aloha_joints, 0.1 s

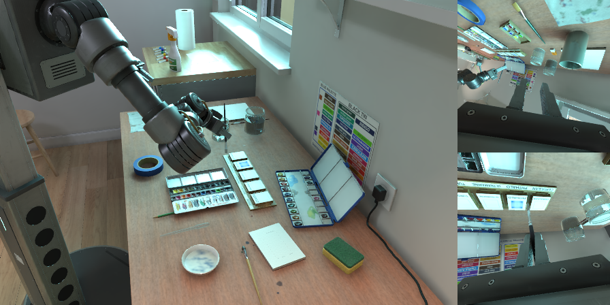R joints 1 48 -38 118 17 -70 55, 478 -389 150, 66 -25 -71, 33 95 -3, 6. L joints 41 26 -34 72 -70 6 29, 582 104 222, 12 -87 -47, 98 18 -9, 26. Torso joints 853. Base. Camera -455 -1044 786, 70 48 -53, 57 -82 0
[0.723, 0.451, -0.587, 1.253, -1.224, 0.106, 0.512, 0.24, 0.023, 0.835, -0.656, 2.059, 0.290, -1.216, 0.962, 0.06, 0.853, 0.000, 0.000, 0.000]

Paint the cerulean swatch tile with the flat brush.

[0.723, 0.452, -0.586, 1.254, -1.224, 0.105, 0.513, 0.24, -0.094, 0.903, -0.709, 2.135, 0.471, -1.208, 0.923, 0.00, 0.852, 0.000, 0.000, 0.000]
